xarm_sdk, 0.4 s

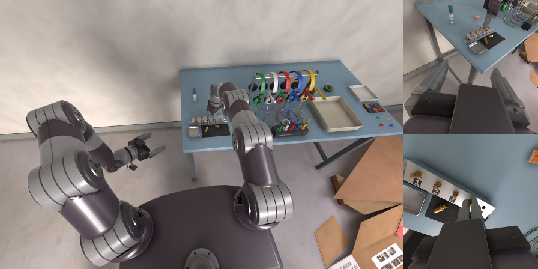R 626 -205 58, 9 -1 -100, 60 -80 6, 7. L 444 137 149, 56 -69 -45, -79 -62 -3, 94. Camera 12 -12 837, 53 -10 -84, -18 -98 0
right.set_servo_cartesian([625.9, -205.1, 57.6, 176.8, -3.8, 36.9])
right.set_gripper_position(67)
left.set_servo_cartesian([443.9, 137.1, 148.6, -176.5, -63.3, -54.9])
left.set_gripper_position(850)

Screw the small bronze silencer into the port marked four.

right.set_servo_cartesian([627.1, -204.8, 57.5, 180.9, -4.7, -16.0])
right.set_gripper_position(2)
left.set_servo_cartesian([444.1, 137.2, 148.5, -176.4, -63.3, -55.0])
